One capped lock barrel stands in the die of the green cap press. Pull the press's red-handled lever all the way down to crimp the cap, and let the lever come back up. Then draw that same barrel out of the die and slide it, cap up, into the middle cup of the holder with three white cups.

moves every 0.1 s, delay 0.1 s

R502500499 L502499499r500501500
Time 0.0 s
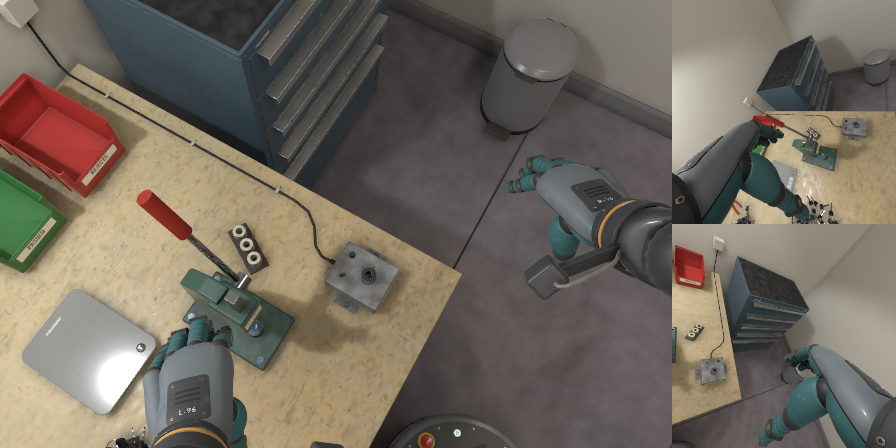C569 R554648306500600500476500597096t515488623i521606624m504606625r487607622l472604602e625621278 L471645262500600500524500403096t515512623i521394624m504394625r487393622l472396602e478642191

L499501501501499498500t500494501i500506501m500506500r500506500l500504502
L496504505502497495500t500489501i500511501m500512500r500512500l500509504
L492507509504494492500t500489501i500512501m500512500r500512500
L489510513505492489500t500488500i500512500m500512500r500512500
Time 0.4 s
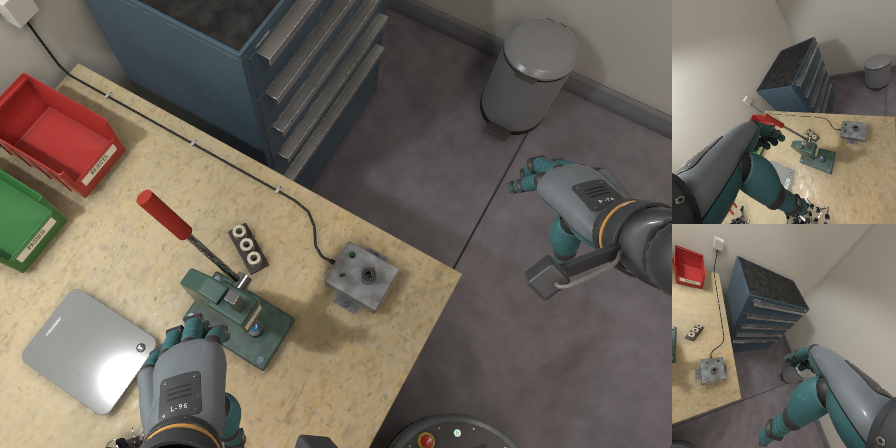C569 R555648306500600500476500597096t515488623i521606624m504606625r487607622l472604602e625621278 L469646264506600502527501404086t515504624i521404626m504403625r488402622l472402605e478643191

L486512515505492487500t500488500i500511500m500512500r500512500l501505503
L486513516506491486500t500494500i500502500m500501500r500505500l501507503
L486513516507490486500t501483500i500508500m500505500r500504500l500509502
L486512515507490486500t500499500i500500499m500501500l500506501
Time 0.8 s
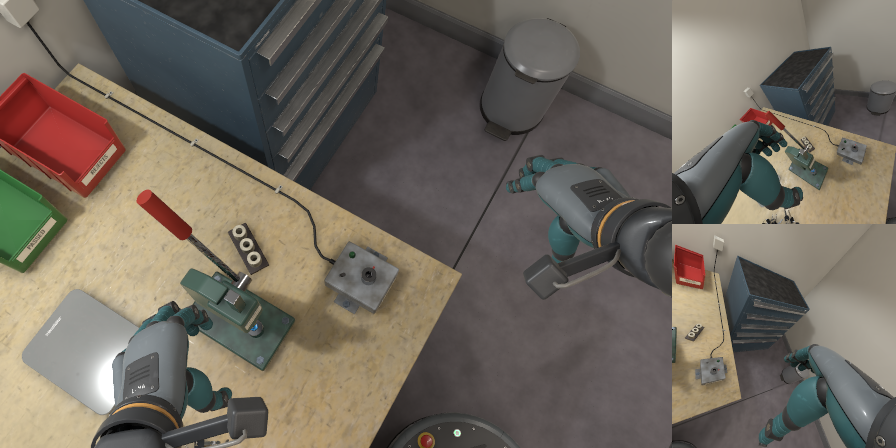C569 R554648306500600500476500597096t515488623i521606624m504606625r487607622l472604602e625621278 L463653272527595515542502409061t515489625i521414626m504412625r488414622l473412609e472651195

L486513516506491486500t500489499i500507499m500506499
L486514516506491485500t499505500i500499500m500502500
L486514516506490485500
L485514516506490486500
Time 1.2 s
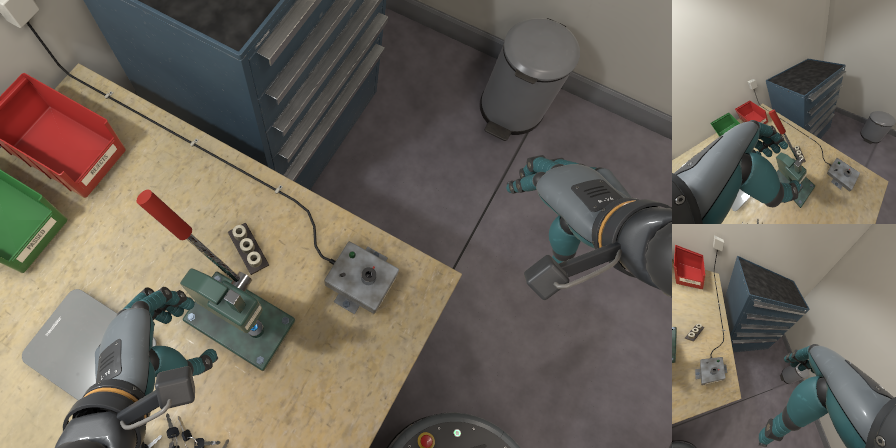C569 R554648306500600500476500597096t515488623i521606624m504606625r487607622l472604602e626621278 L457658279544586527554499416054t515486625i521418625m504417625r488416622l472414609e469657197

L486514516506490486500
L487514516507490486500
L487513515507491486500
L487514515506491486500e494531518
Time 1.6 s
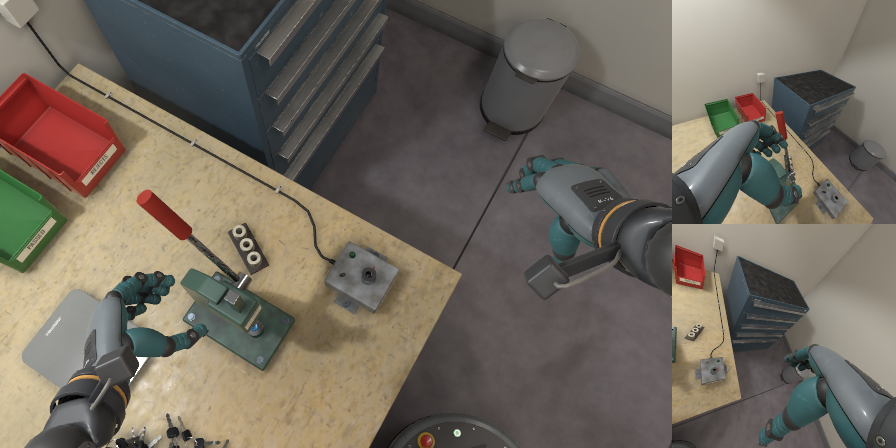C569 R554648306500600500476500597096t515488623i521606624m504606625r487607622l472604602e626621278 L450664288556571542565493424058t515490625i521417625m504417625r488416622l472414609e466666201

L487515516506490486500e495536522
L487515516506490486500e498531518
L488515515506490486500
L488515515506490485500
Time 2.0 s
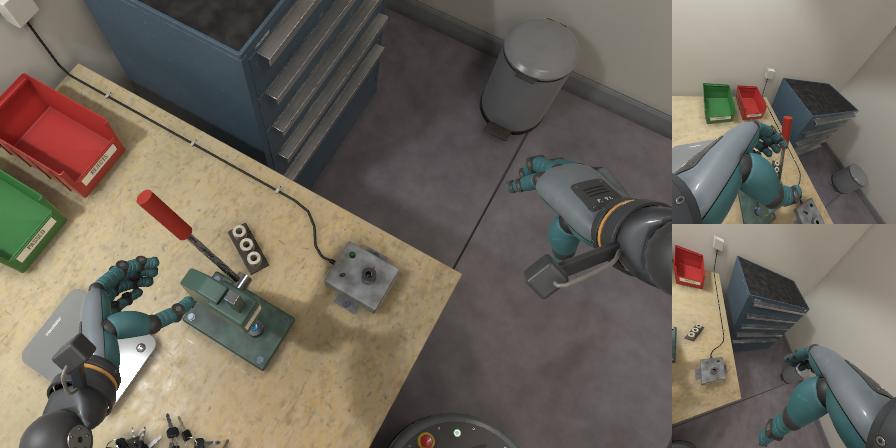C569 R554648306500600500476500597096t515488623i521606624m504606625r487607622l472604602e626621278 L444670296563553557573484433058t515490625i521417625m504417625r488416622l472414609e464680209

L488515515506491485500
L488514516506491486500
L488514516506490486500
L488514516507490486500
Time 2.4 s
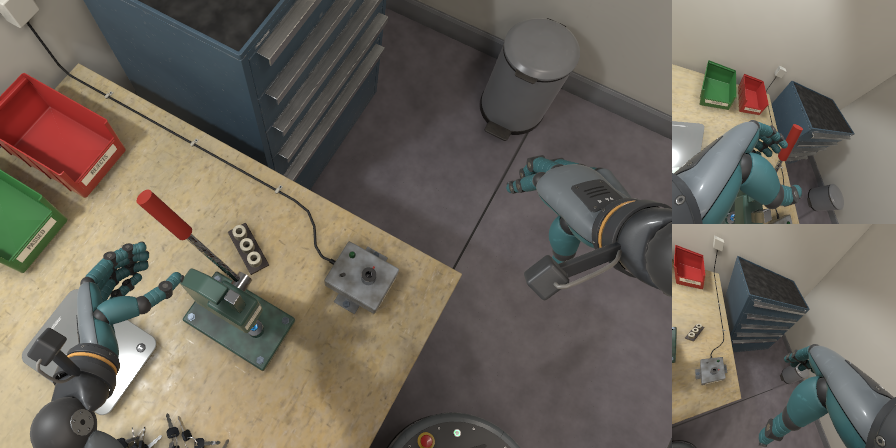C569 R554648306500600500476500597096t515488623i521606624m504606625r487607622l472604602e626621278 L437676305563529571577471444058t515490625i521417625m504417625r488416622l472414609e465690214

L488515516507490486500
L489515516506490485500
L492514519506491486500
L495513523506491487500
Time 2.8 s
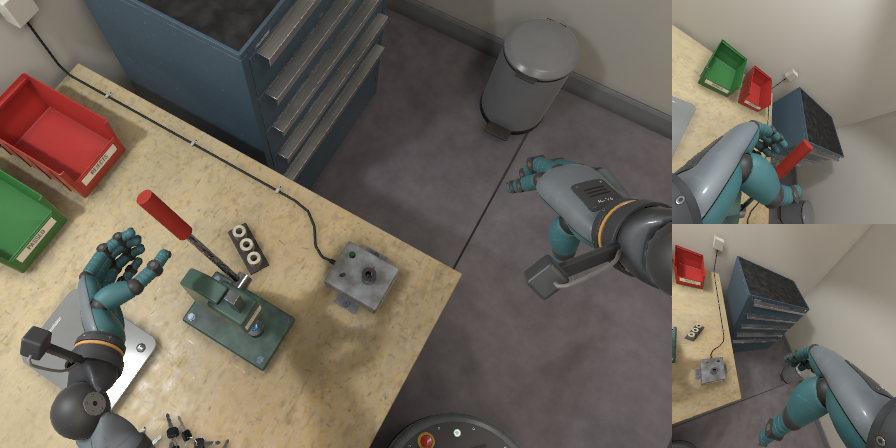C569 R554648306500600500476500597096t515488623i521606624m504606625r487607622l472604602e626621278 L431682313557510581577460451058t515490625i521417625m504417625r488416622l472414609e466695217

L503509528504493490500
L513503530
L518499527
L516499520
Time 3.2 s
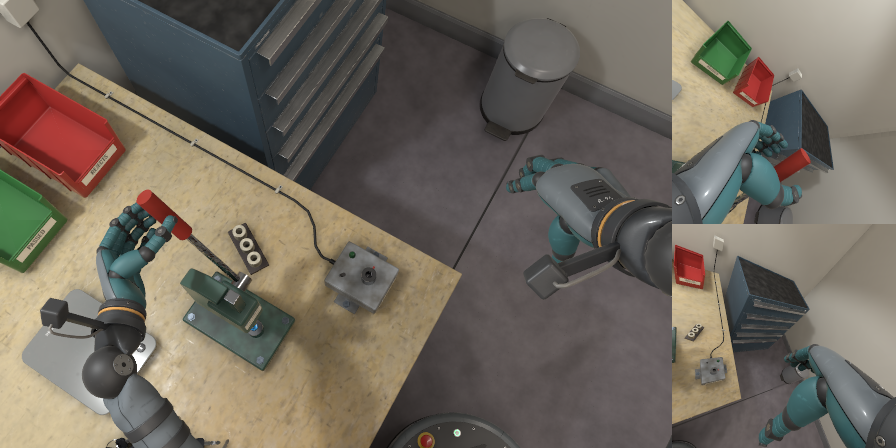C569 R554648306500600500476500597096t515488623i521606624m504606625r487607622l472604602e626621278 L433685326552500585576453454058t515490625i521417625m504417625r488416622l472414609e468700225

L510499511
L504499503
L502499500
hold
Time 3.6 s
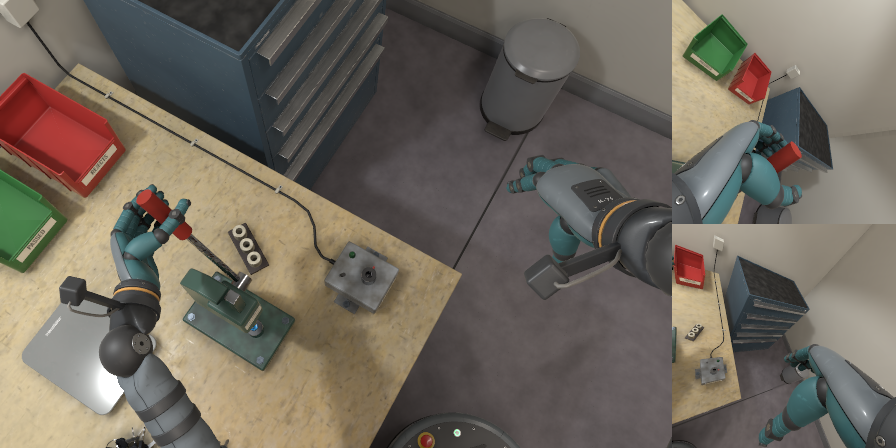C569 R554648306500600500476500597096t515488623i521606624m504606625r487607622l472604602e626621278 L436685331552500586576454454058t515490625i521417625m504417625r488416622l472414609e469700229

hold
hold
L502499498
L503499497
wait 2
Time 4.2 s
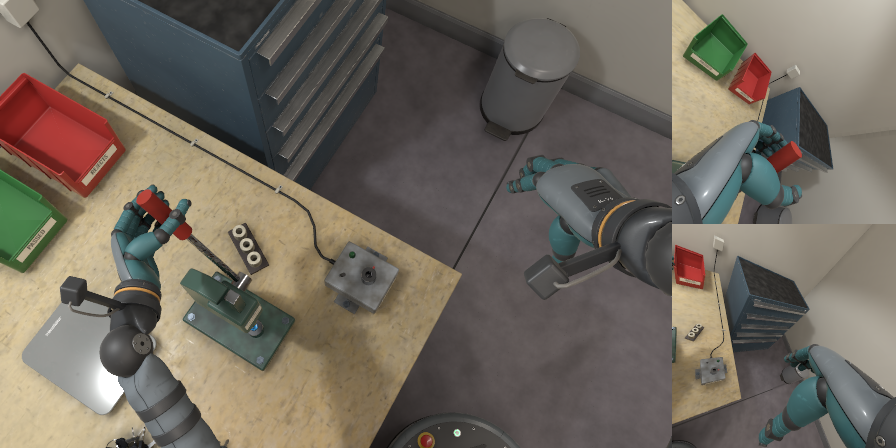C569 R554648306500600500476500597096t515488623i521606624m504606625r487607622l472604602e626621278 L437685331552501586576454454058t515490625i521417625m504417625r488416622l472414609e469700228

hold
L506497497502500502500t500498500i500503500m500503500r500503500l500503500
L510495494503501504500t500496500i500505500m500505500r500505500l500506500
L513494491504502505500i500505500m500505500r500505500
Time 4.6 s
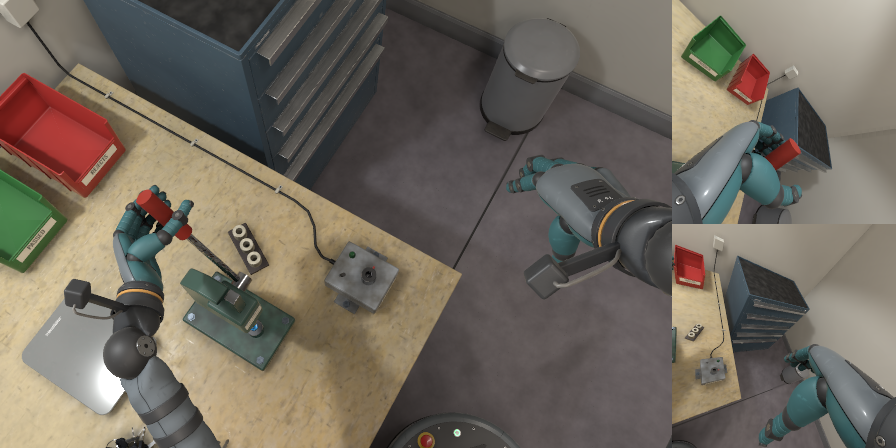C569 R554648306500600500476500597096t515488623i521606624m504606625r487607622l472604602e626621278 L438684330552500585577456453056t515489625i521418625m504418625r488417622l472416609e469701228

L515493490506503506500t500496500i500505500m500505500r500505500l500505500
L517493490506503508500t500496500i500501500m500505500r500505500l500501500
L519493489506504509500t500496500m500505500r500505500
L522493487507504510500t500496500m500505500r500505500
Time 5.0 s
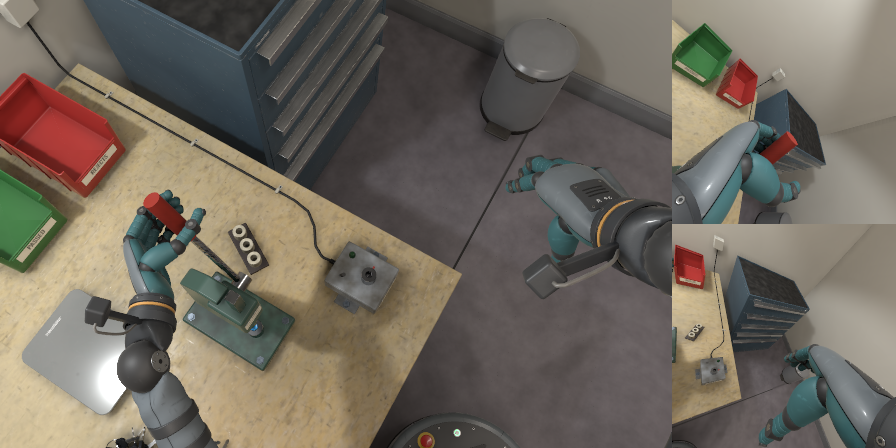C569 R554648306500600500476500597096t515488623i521606624m504606625r487607622l472604602e626621278 L445681325556499583579471446045t515483625i521421625m504426625r488425622l472419609e470705221

L525494486508505511500t500495500m500505500r500505500
L528494484509506512500t500495500m500505500r500505500
L529496482509506513500t500495500m500505500r500505500
L529498482509506514500t500495500m500505500r500499500
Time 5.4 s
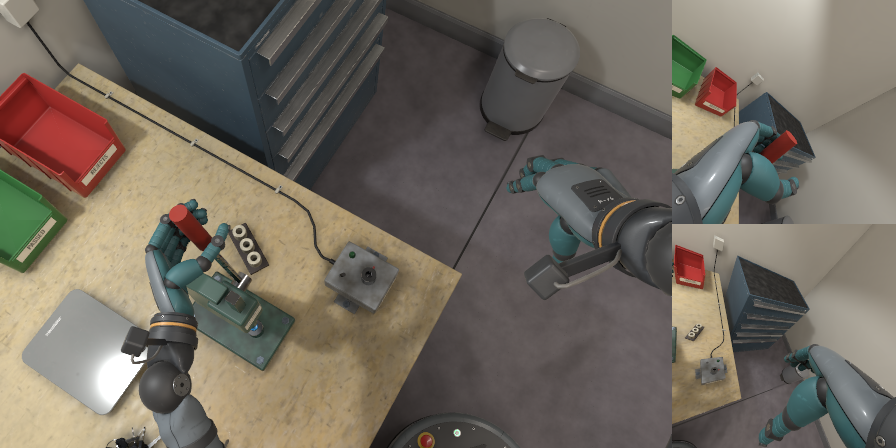C569 R555648306500600500476500597096t515488623i521606624m504606625r487607622l472604602e626621278 L455679320562499579578490438038t515478625i521421625m504431625r488429622l472419609e473710216

L530500482509506515500t500495500m500505500r500499500
L530502482509506515500t500495500m500501500
L530504482508506515500t500495500
L529507483508506515500t500495500
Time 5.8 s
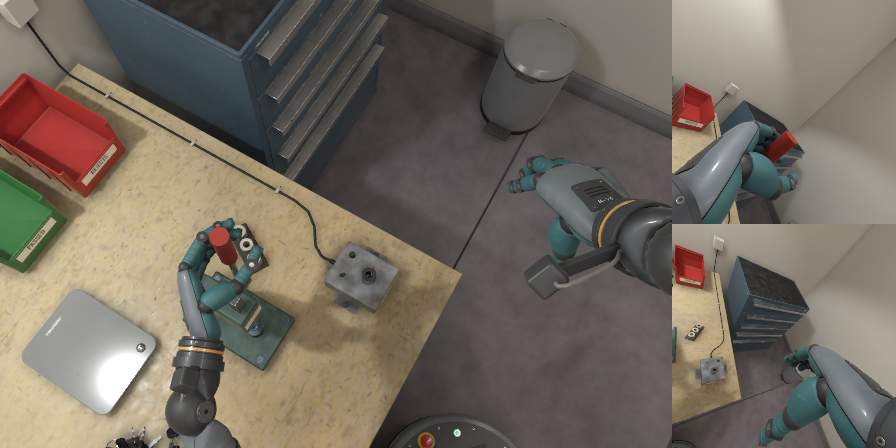C569 R554648306500600500476500597096t515488623i521606624m504606625r487607622l472604602e626621278 L467680312568504573572516432030t515472625i521421625m504434626r488429622l472419609e480719212

L529509483508506516500t500495500
L529511483507506516500t500495500
L527513484507506516500t500495500
L526515484507506516500t500495500
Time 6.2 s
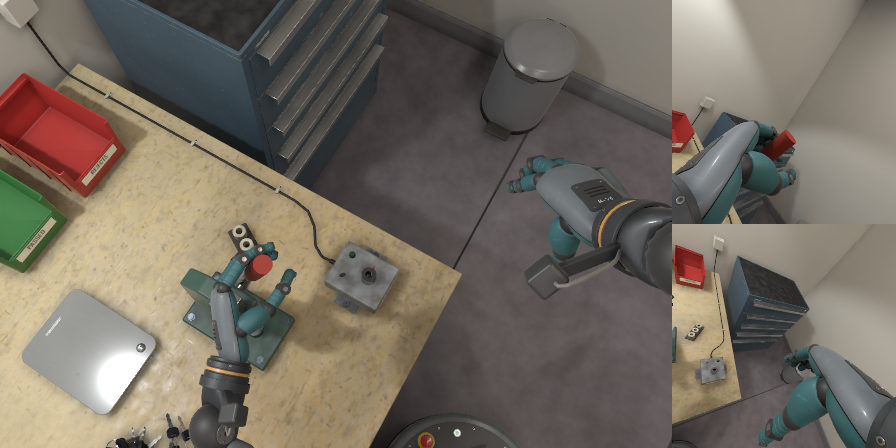C569 R554648306500600500476500597096t515488623i521606624m504606625r487607622l472604602e626621278 L480685304572513568559540430024t515466625i521421625m504433626r488429622l472419609e488727209

L526518485506506517500t500495500
L524519486506505517500t500495500
L523521486506505517500t500495500
L522523487505505517500t500496499i500503500m500503500r500501500l500501500
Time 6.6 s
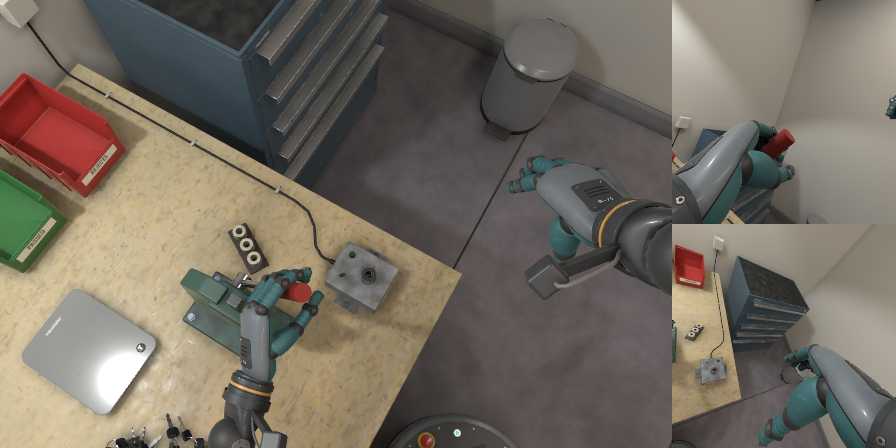C569 R555648306500600500476500597096t515488623i521606624m504606625r487607622l472604602e625621278 L490694298572525564541560431018t515460625i521421625m504434626r488429622l472419609e497733207

L520524488505504517500t501488494i500508499m500505498r500502499l500502500
L518525488505504517500t503478489i500514498m500508497r500504499
L517526489505504517500t504474485i499517497m500509497r500504499l500503500
L515528490504503517500t502482490m500506498l500503500
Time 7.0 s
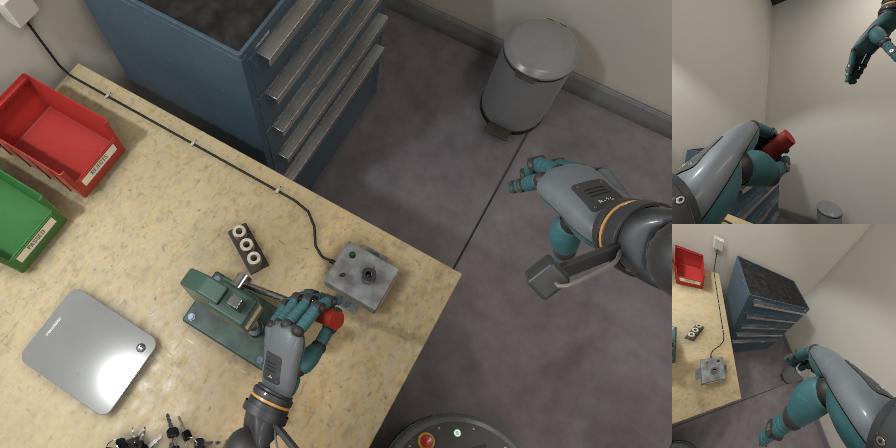C569 R555648306500600500476500597096t515488623i521606624m504606625r487607622l472604602e625621278 L498705293568539562518573434000t517443617i521429624m504440624r488432621l472421609e505737204

L513529491504502518500t501490494i500511497m500504498r500503500l500503500
L511530492504502518500t501491495l500503500
L510531493504502518500i500511498m500504499r500502500
L508532494504502518500r500503500l500503500
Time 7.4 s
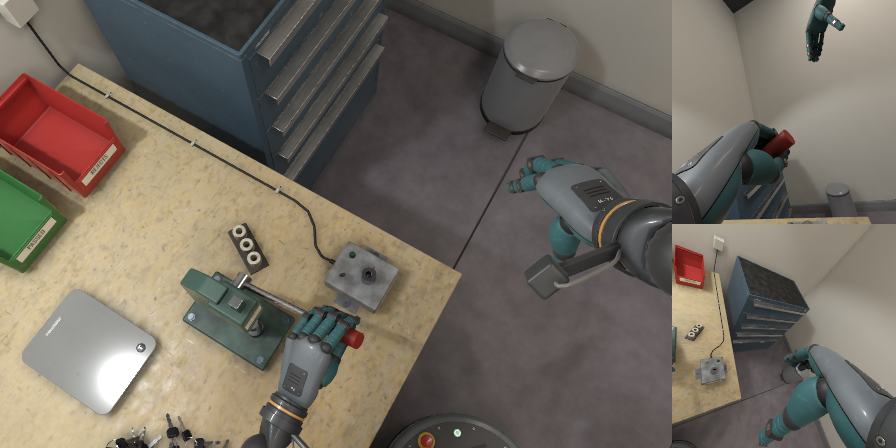C569 R554648306500600500476500597096t515488623i521606624m504606625r487607622l472604602e625621278 L503719289558552563495579439000t517439616i521432624m504443622r488435621l472424609e512739201

L506532495504502518500t501490495
L504533497504501518500t501489494i500511497r500503500
L502533498504500518500m501503499
L500534499504500518500t501489494i499512497m501504499r500503499l500502500e505499494
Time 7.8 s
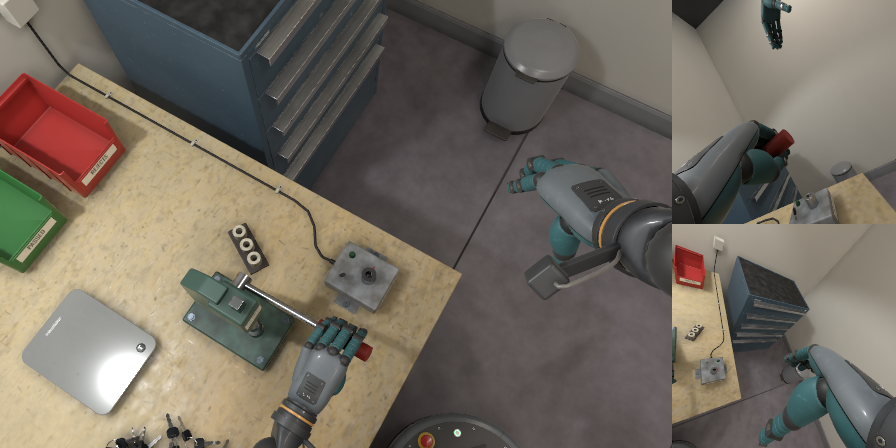C569 R555648306500600500476500597096t515488623i521606624m504606625r487607622l472604602e625621278 L505734288543562566472579445000t517439616i521432624m504444623r488437621l472426609e517740199

L498533500504500517500e499496490
L496531501503499517500m500503499e499497493
L495529502503498516500t501489493l501502500e503500498
L495524502503499513500
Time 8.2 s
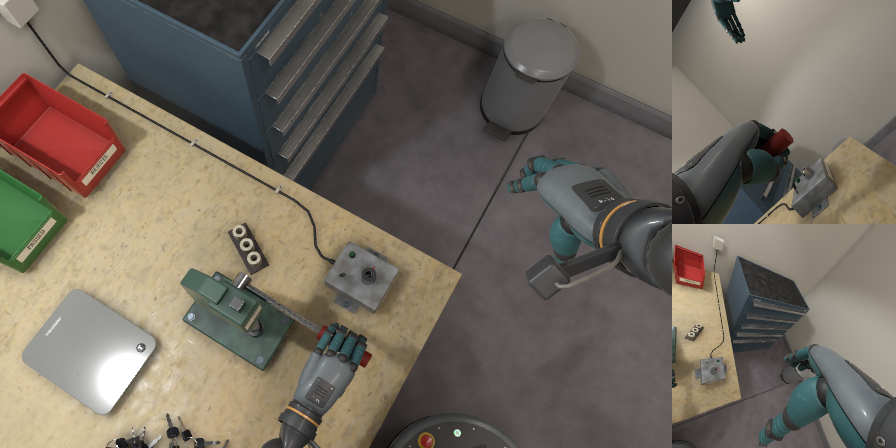C569 R555648306500600500476500597096t515488623i521606624m504606625r487607622l472604602e625621278 L503750289524567570450570449000t517438617i520432624m504444623r487439620l472426609e519739196

L496519502503499510500i500513497e500500500
L496514502503499507500e497499498
L497511501503500505500m500503499e496499499
L498506500502500503500e498499500
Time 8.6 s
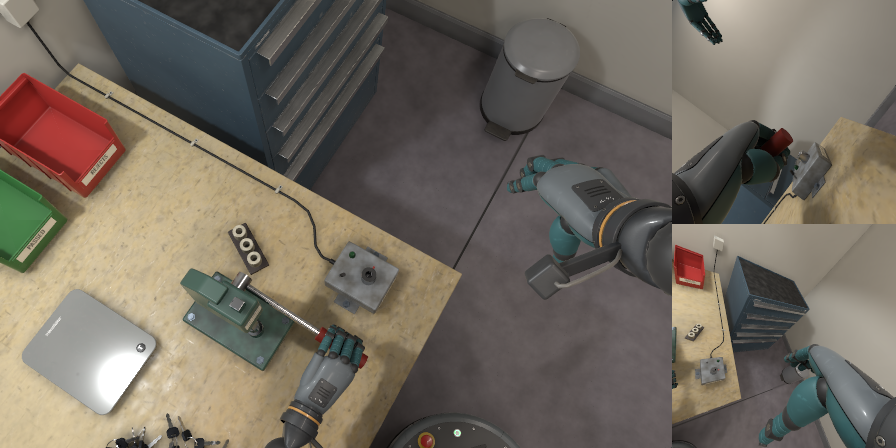C569 R555648306500600500476500597096t515488623i521606624m504606625r487607622l472604602e625621278 L501756290515566573442566452000t517438616i521432624m504445623r488439620l473426609e518739196

Lm500503499e499500500
L500500499l500502500
hold
L500501499t502489494
L498505500502500502500
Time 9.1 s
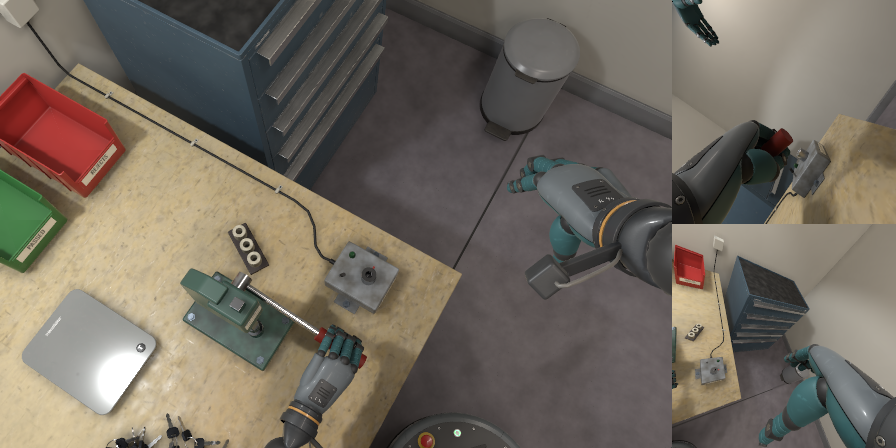C569 R555648306500600500476500597096t515488623i521606624m504606625r487607622l472604602e625621278 L501757290514566574441566453000t517438616i521432624m504446623r488439620l472427609e518739195

L497509501503500505500
L496509501503499504500m500503499
L497507500502499503500i499514496
L497507500
